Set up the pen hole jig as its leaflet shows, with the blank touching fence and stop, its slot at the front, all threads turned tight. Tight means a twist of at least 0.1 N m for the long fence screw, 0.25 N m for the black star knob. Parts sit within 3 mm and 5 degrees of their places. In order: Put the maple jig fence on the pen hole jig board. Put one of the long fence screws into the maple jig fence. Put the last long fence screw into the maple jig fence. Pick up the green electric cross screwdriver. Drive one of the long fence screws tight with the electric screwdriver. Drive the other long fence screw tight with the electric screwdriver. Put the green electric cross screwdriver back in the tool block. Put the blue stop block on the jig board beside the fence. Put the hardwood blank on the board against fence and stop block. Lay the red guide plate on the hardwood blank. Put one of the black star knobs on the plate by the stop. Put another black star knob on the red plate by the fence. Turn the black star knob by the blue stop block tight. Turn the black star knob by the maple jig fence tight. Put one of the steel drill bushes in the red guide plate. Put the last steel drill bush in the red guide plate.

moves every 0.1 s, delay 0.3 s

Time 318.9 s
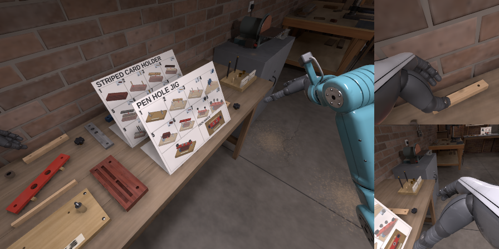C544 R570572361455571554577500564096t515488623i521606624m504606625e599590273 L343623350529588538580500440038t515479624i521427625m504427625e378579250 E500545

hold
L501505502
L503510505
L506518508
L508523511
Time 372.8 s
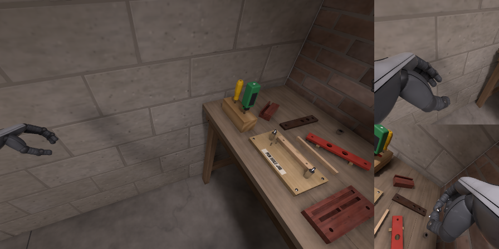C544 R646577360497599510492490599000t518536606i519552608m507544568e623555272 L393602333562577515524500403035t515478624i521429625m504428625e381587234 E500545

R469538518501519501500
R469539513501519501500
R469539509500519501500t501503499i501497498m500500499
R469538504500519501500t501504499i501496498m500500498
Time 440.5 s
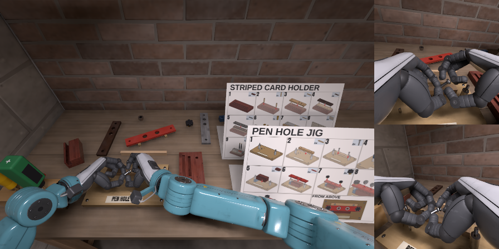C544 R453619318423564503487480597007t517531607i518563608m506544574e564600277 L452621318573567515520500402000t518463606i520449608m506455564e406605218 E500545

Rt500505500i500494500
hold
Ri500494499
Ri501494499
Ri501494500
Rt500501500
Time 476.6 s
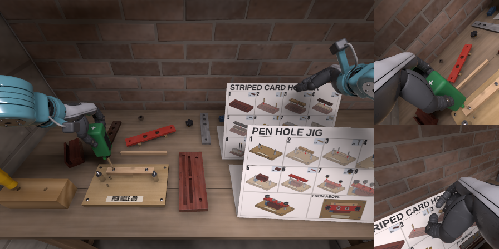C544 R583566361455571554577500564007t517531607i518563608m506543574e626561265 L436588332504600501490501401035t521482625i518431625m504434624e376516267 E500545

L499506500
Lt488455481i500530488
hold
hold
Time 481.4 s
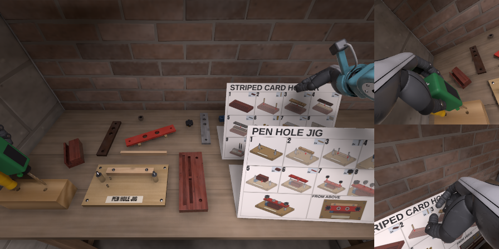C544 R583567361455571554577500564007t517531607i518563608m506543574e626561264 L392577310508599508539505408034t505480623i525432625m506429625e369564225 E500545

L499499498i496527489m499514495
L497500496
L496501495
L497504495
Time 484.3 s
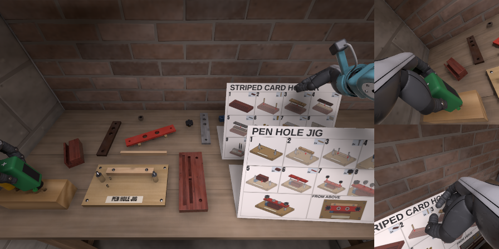C544 R583567361455571554577500564007t517531607i518563608m506543574e626561264 L390596309508599508540505408036t508480624i518430625m505430625e375574217 E500545

Lt501502500i499499499m500499499
Lt501503500i499498500m500498500
Lt503507500i500492499m500492499
Lt504507500i502488499m499488499
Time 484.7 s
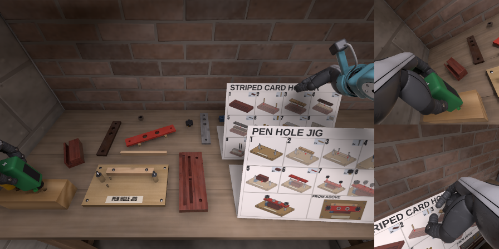C544 R583567361455571554577500564007t517531607i518563608m506543574e626561264 L390596309508599508540505408041t508483624i518427626m505427626e375574217 E500545

Lt504504501i502491500m499493500
Lt503501500i502498500m499498500
Lt502499500m500502500
Lt502499500i501503500
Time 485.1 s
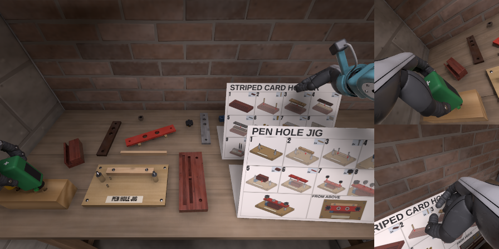C544 R583566361455571554577500564007t517531607i518563608m506543574e626561264 L390596309508599508540504408059t512490624i519416625m504416625e375574217 E500545

hold
L500499500
hold
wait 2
L500493500e496494502
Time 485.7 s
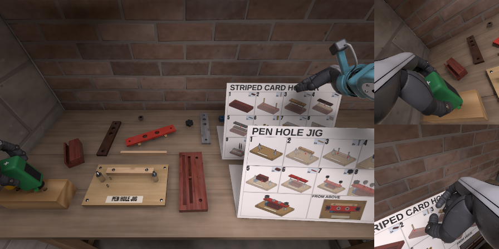C544 R583567361455571554577500564007t517531607i518563608m506543574e626561264 L390596309508599508540505408056t515489624i521418625m504418625e375574217 E500545

L500485500
L500474500
L500465500
L500458498501500498500
L500456495502500495500
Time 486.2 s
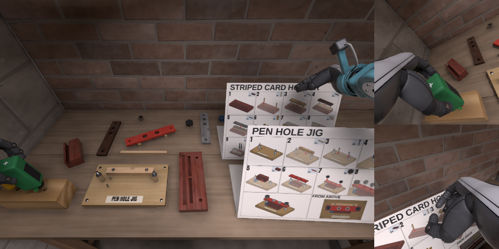C544 R583566361455571554577500564007t517531607i518563608m506543574e626561264 L390593309508599508540504408056t515489624i521418625m504418625e374572217 E500545

L500460489503501489500
L500467483505503485500
L499479480506503482500
L499490480506502481500
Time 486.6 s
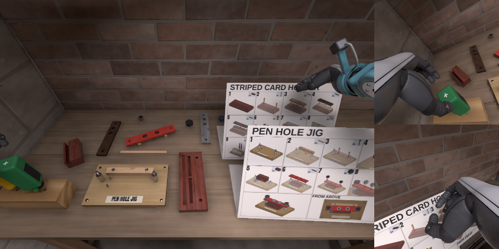C544 R583566361455571554577500564007t517531607i518563608m506543574e626561264 L391576308511599510540505408056t515489624i521418625m504418625e371568223 E500545

L499498480506502481500
L500500480506502481500
L500502479506502481500
L500504480505502482500
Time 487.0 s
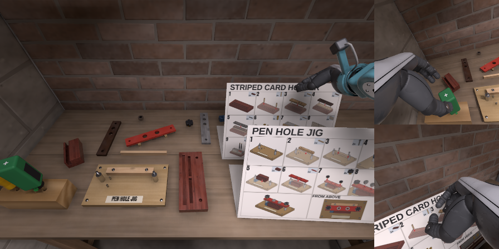C544 R583566361455571554577500564007t517531607i518563608m506543574e626561264 L391566300535592517538503407056t515489624i521418625m504418625e375576221 E500545

L500504485504502485500
L500503490502501490500
L500501495501501495500
hold
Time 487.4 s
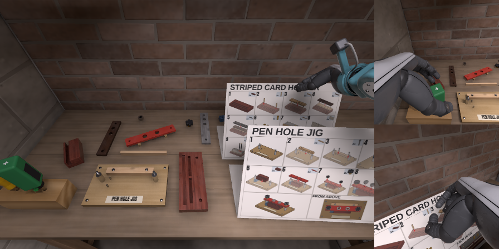C544 R583566361455571554577500564007t517531607i518563608m506543574e626561264 L392566292559577524535502406056t515489624i521418625m504418625e385588217 E500545

hold
hold
hold
hold
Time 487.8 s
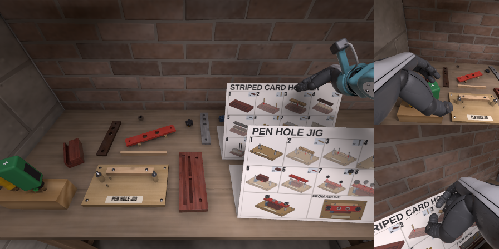C544 R583566361455571554577500564007t517531607i518563608m506543574e626561264 L393567289566571525534501406056t515489624i521418625m504418625e388591216 E500545

B500498494
B501496485
L501500500 B501492474
B501489464
B502486455
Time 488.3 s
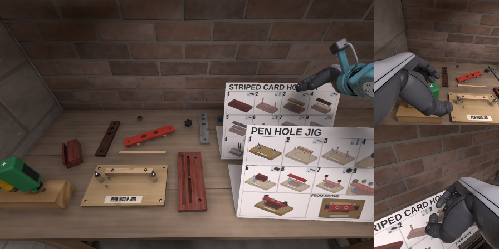C544 R583566361455571554577500564007t517531607i518563608m506543574e625561265 L393567289566571524534500406056t515489624i521418625m504418625e388591215 E500545

B502484447
B502481439
B502479433
B502478428
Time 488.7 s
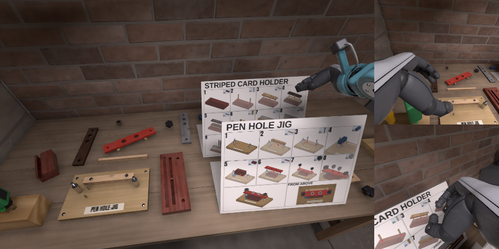C544 R583566361455571554577500564007t517531607i518563608m506543574e624561267 L393567289566571524534500406056t515489624i521418625m504418625e387591213 E500545

B502477425
B502477423
B502476423
B502476423
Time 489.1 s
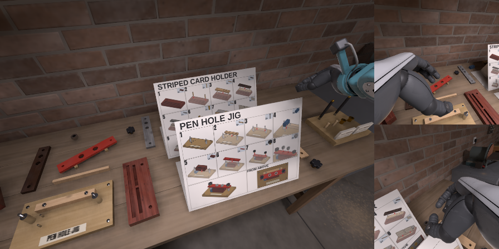C544 R583566361455571554577500564007t517531607i518563608m506543574e623561267 L393567289566571524534500406056t515489624i521418625m504418625e386591212 E500545

B502477426
B502479430
B502481435
B502483441
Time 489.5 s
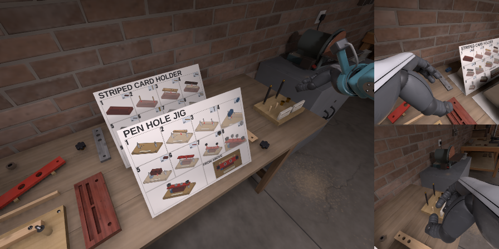C544 R583566361454571554577500564007t517531607i518563608m506543574e623561267 L393567289566571524534500406056t515489624i521418625m504418625e386591212 E500545

B502485449
B502487459
B501490468
B501493478
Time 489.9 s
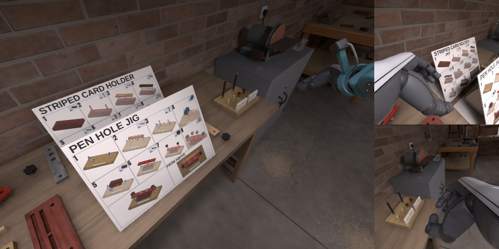C544 R583566361454571554577500564007t517531607i518563608m506543574e624561266 L393567289566571524534500406056t515489624i521418625m504418625e387591213 E500545

B501496488
hold
hold
hold
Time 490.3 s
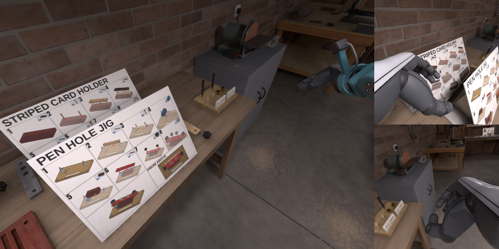C544 R583566361454571554577500564007t517531607i518563608m506543574e625561265 L393567289566571524534500406056t515489624i521418625m504418625e387591215 E500545

hold
hold
hold
Lt500502501i500496501m500505499
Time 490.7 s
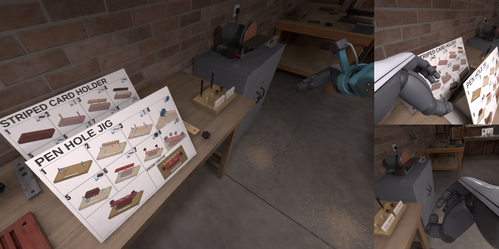C544 R583566361455571554577500564007t517531607i518563608m506543574e626561264 L393567289566571524534500406056t515489624i521418625m504418625e388591216 E500545

Lt500509501i498488501m500520489
Lt500517500i496482500m501533471
Lt500520498i495482498m502531456
Li496488497m502517463
Li498495498
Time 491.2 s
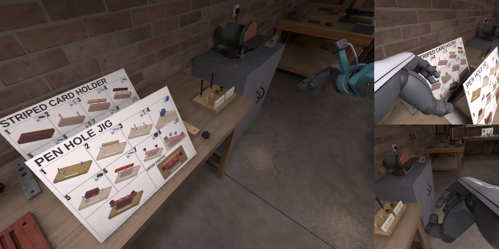C544 R583566361455571554577500564007t517531607i518563608m506543574e626561264 L393567289566571524534500406058t515494625i520410626m504432618e388591216 E500545

Lm500501493
hold
Lm500500499
hold
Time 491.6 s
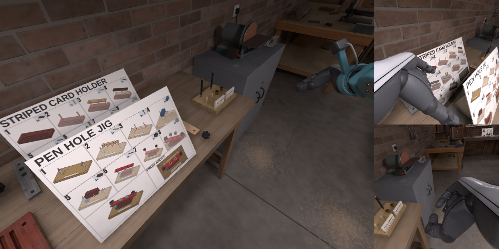C544 R583566361455571554577500564007t517531607i518563608m506543574e626561264 L393567289566571524534500406070t515511623i515396624m506456577e388591216 E500545

hold
L499501501t500498501i500501501
L495507505500498499500t500489502i500507501
L490514510501496499500t500484501i500512500
L482524518501493498500i500512500
L476533525501490497500t500491500i500511500
L473539528502489496500t500490500i500512500
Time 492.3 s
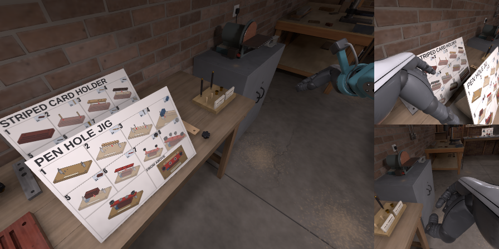C544 R583566361455571554577500564007t517531607i518563608m506543574e626561264 L392568290566570525535500406065t515509624i515400625m506456575e388592216 E500545

L472540529503489496500t500494500i500504500
L471540529503488497500t501481498i501516498m500500497
L471540529502488497500t500499500i500503500m500500499
L472540530502488497500t500498500m500500501
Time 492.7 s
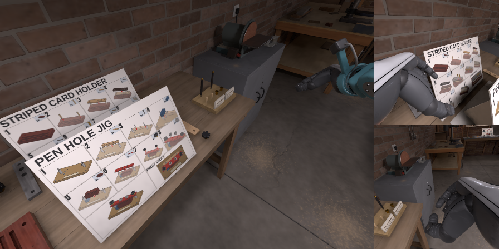C544 R583566361455571554577500564007t517531607i518563608m506543574e626561264 L383580300566567534546500411042t515493625i515416626m506456575e393596217 E500545

L472540530503488497500
L472540529503488498500m500500501
L472540529503487498500
L472540530503487497500
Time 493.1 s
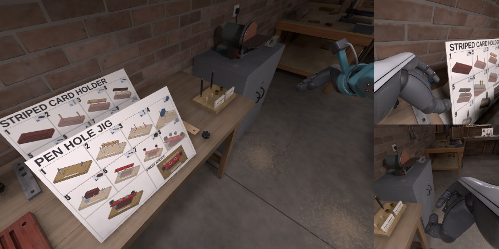C544 R583566361455571554577500564007t517531607i518563608m506543574e626561264 L369599314563561548561500421030t515485624i515422625m506457574e398602224 E500545

L471539530503488497500
L471539529503488498500
L473537528503488498500
L480529522503490499500
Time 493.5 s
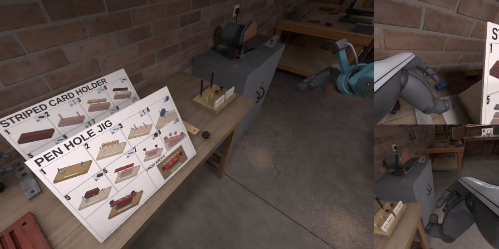C544 R583566361455571554577500564007t517531607i518563608m506543574e626561264 L357615327557556561573499432030t515484624i515422625m506456575e400603235 E500545

L486520515502493500500
L492510508
hold
hold
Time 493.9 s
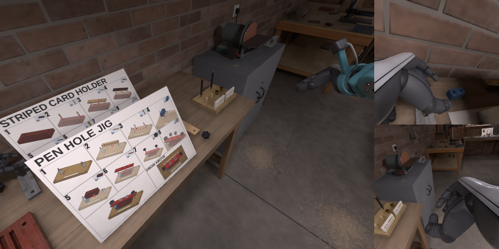C544 R583566361455571554577500564007t517531607i518563608m506543574e626561264 L348628337550552569581500442030t515484624i515422625m506456575e400602244 E500545

hold
hold
hold
hold
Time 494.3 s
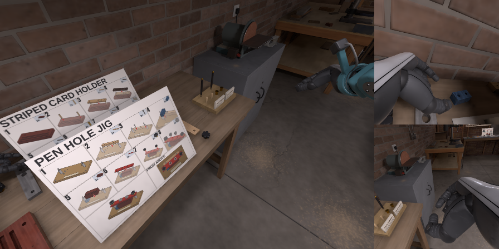C544 R583566361455571554577500564007t517531607i518563608m506543574e626561264 L346630339548552571583500444030t515484624i515422625m506456575e400602247 E500545

L499500500
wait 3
L502503503t500499500i500501500
L505506508t500495500i500505500m500500499
L510511515t500498500i500502500m500500499
L513514520t500497500i500503500
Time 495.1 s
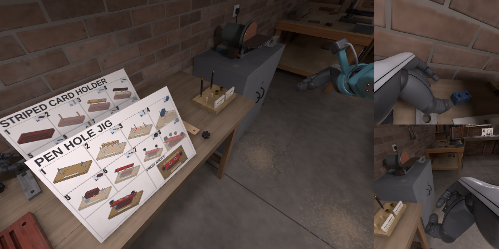C544 R583566361455571554577500564007t517531607i518563608m506543574e626561264 L346630339547552571583500445030t515484624i515422625m506456575e400602247 E500545

L514515521t501491499i501508499m500500498
L513514520t500498500i500503500m500500501
L511512517500499500500t500501500i500499500m500500501
L509510513t499500500i499501500
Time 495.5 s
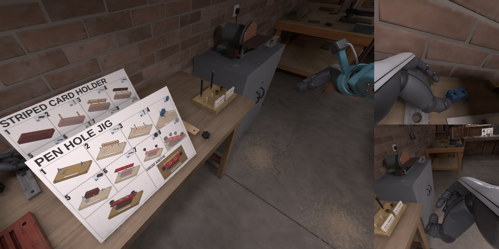C544 R583566361455571554577500564007t517531607i518563608m506543574e626561264 L349635344548552571583500444026t515481624i515425625m506456574e401602251 E500545

L506507509t500496500i500504500
L504504506i500504500
Lt500496500i500504500
Lt500496500i500504500
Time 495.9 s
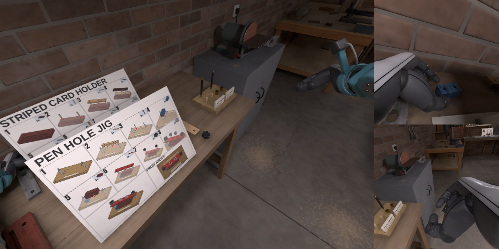C544 R583566361455571554577500564007t517531607i518563608m506543574e626561264 L354640352547551572584500445022t515479624i516427625m506457574e404601257 E500545

Li500504500
Lt500496500i500504500
Lt500496500i500505500
Lt500499500i500502500
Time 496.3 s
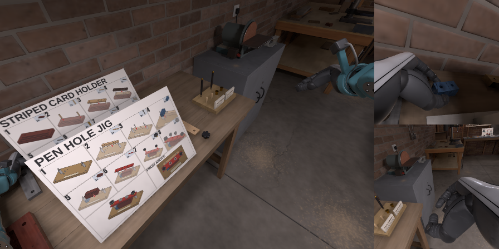C544 R583566361455571554577500564007t517531607i518563608m506543574e626561264 L355641353547551572584500445014t515473624i516433625m506457574e404601258 E500545

Lt500494498i500507498m500500499
Lt501488496i502512496m500500497
Lt501486496i502513496
Lt501485496i502514496m500500497
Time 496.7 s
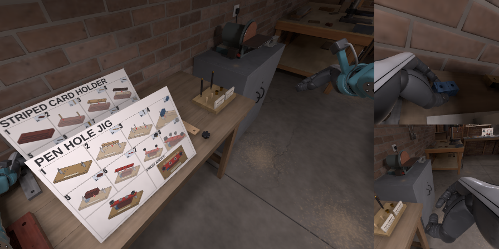C544 R583566361455571554577500564007t517531607i518563608m506543574e626561264 L355641353547551572584500445011t515472625i515435626m506457574e404601258 E500545

Lm500500497
Lt501486496m500500497
Lm500500497
hold
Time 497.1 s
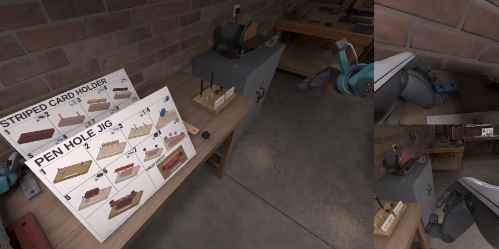C544 R583566361455571554577500564007t517531607i518563608m506543574e626561264 L355641353547552572584500445009t515470624i516437625m506456571e404601258 E500545

Lm500500497
hold
Lm500500497e492498493
Le486496487
Le484495487
Lm500499498e485495488
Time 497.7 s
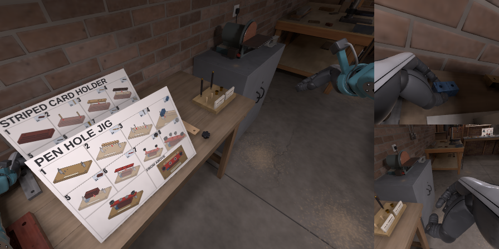C544 R583566361455571554577500564007t517531607i518563608m506543574e626561264 L355641353547551572584500445009t515470624i515437625m506456565e404601258 E500545

Le485494490
Le486493491
L498497496
L495493492
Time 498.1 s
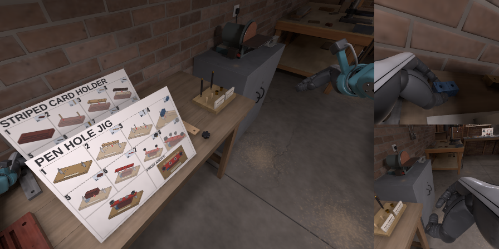C544 R583566361455571554577500564007t517531607i518563608m506543574e626561264 L355641353547552572584500445009t515470624i515437625m507456563e398599253 E500545

L490486485
L486479479e485493474
L486475474500499500500e482490465
L488474470500497499500e482487459
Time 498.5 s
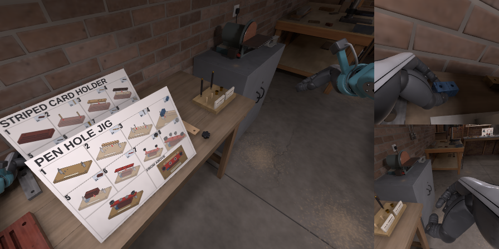C544 R583566361455571554577500564007t517531607i518563608m506543574e626561264 L354639351547552572584500445009t515470624i515437625m507455562e394597248 E500545

L496478469500494499500e483484453
L505482470500492500500e489484451
L513484471501491500500e505497456
L517481468501488499500e533522461
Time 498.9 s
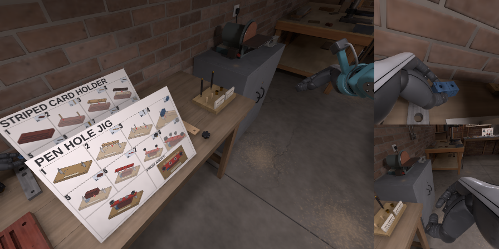C544 R583566361455571554577500564007t517531607i518563608m506543574e626561264 L348628338543552574586500450009t515470624i515437625m507455562e385591229 E500545

L519479461501484499500e556538466
L519478455500481500500e566537471
L520478453500480500500e567530478
L521478453500480500500e560518478
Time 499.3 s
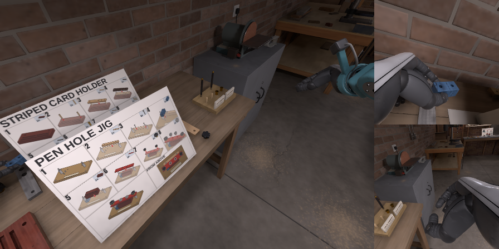C544 R583566361455571554577500564007t517531607i518563608m506543574e626561264 L354620324530551580594500465009t515470624i515437625m507455562e397598212 E500545

L522479454500480500500e549506474
L519482462500484499500e534498476
L513487473500489499500e521495482
L507493486500494499500e510496489
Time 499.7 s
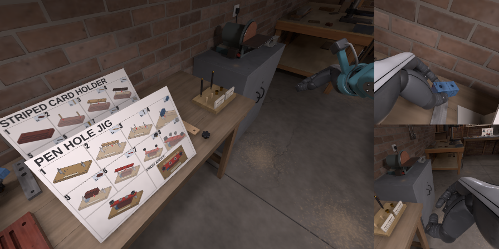C544 R583566361455571554577500564007t517531607i518563608m506543574e626561264 L360611306508552585600501490009t515470624i515437625m507455562e417606204 E500545

L504498495e503498495
L501501499500499500500e500500499
L500501501500500500500
hold
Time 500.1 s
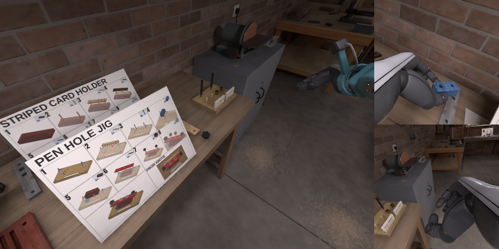C544 R583566361455571554577500564007t517531607i518563608m506543574e626561264 L365607296495552585600500505009t515470624i515437625m507455562e427604196 E500545

hold
hold
hold
L501500500
hold
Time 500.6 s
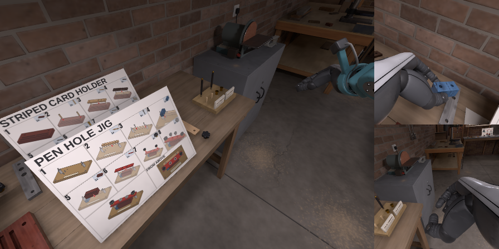C544 R583566361455571554577500564007t517531607i518563608m506543574e626561264 L365607296495552585600500505009t515470624i515437625m507455562e427604196 E500545

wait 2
B500500504
B501501514
B502501527
L500501501 B503501540
B503502551
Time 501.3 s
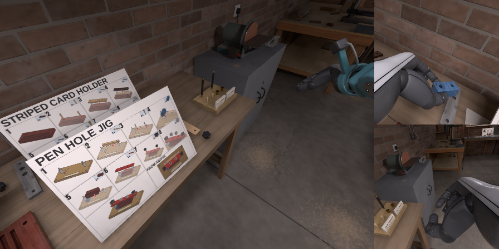C544 R583566361455571554577500564007t517531607i518563608m506543574e626561264 L365607296495552585600500505009t515470624i515437625m507455562e427604196 E500545

B504503560
L499500500 B504503567
B505502571
B505502573
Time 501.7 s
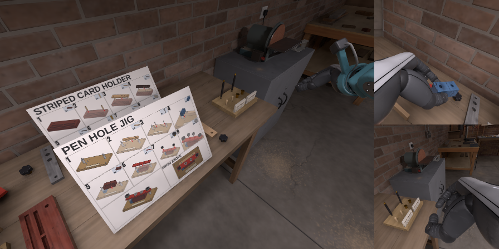C544 R583566361455571554577500564007t517531607i518563608m506543574e626561261 L365607296495552585600500505009t515470624i515437625m507455562e426604197 E500545

B505503573
B504503570
B504503564
B504502556
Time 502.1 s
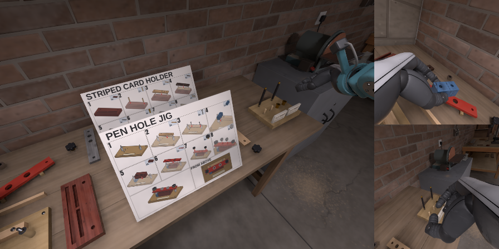C544 R583566361455571554577500564007t517531607i518563608m506543574e627561260 L365607296496552585600500505009t515470624i515437625m507455562e426604198 E500545

B503501546
B502501534
B502501521
B501500509
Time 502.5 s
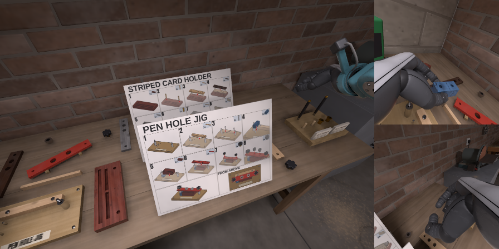C544 R583566361455571554577500564007t517531607i518563608m506543574e626561262 L365607296496552585600500505009t515470624i515437625m507455562e427604197 E500545

hold
hold
hold
hold
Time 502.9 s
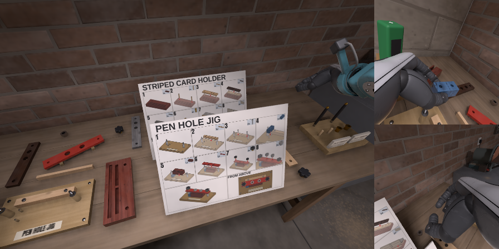C544 R583566361455571554577500564007t517531607i518563608m506543574e626561264 L365607296496552585600500505009t515470624i515437625m507455562e427604196 E500545

hold
hold
L506505498500498500500e507500497
L513512495500496500500e517499494
